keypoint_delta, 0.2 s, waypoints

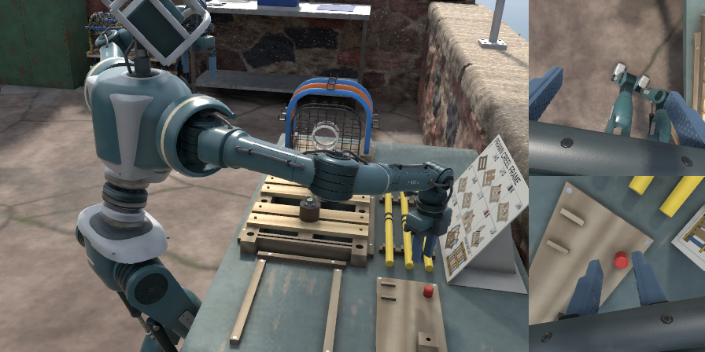R 393 728 1104, 0 100 1, 82 0 58, 32. L -210 468 1788, 0 100 -1, 80 -1 -61, 110. Base. Camera 826, 1 43 90, 100 -2 0

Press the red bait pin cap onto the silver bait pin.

R520531471496499497504499502 L500500500499500499500500501 B500500500
